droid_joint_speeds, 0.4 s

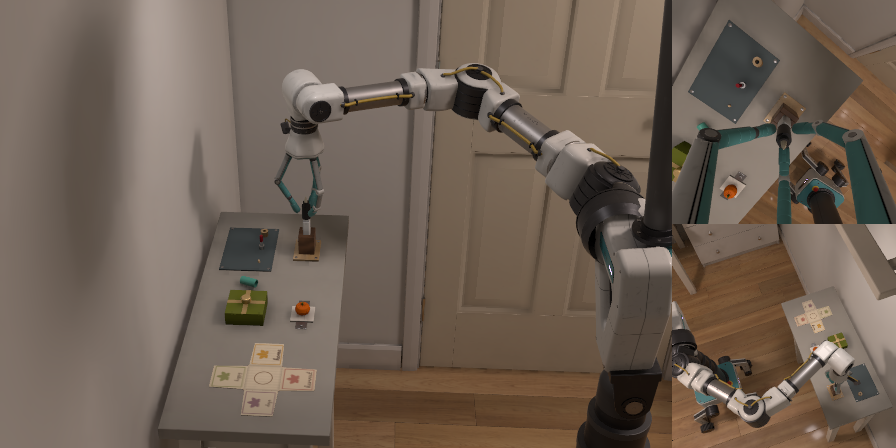R joints 115 56 -106 81 100 -92 -162, 646 -451 122, 0 0 -100, -99 -10 0, 26, tips 0 -19 199, 17 10 200, -17 10 200. Torso joints 286. Base. Camera 502 1375 1301, 3 -83 -56, -100 -4 0

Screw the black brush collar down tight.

[0.00, 0.00, 0.00, 0.00, -0.01, 0.00, 0.03, 0.86, 0.000, 0.000, 0.000, -0.004, -0.003, 0.000, 0.002, -0.003, 0.000, 0.000, 0.000, 0.000, 0.000]
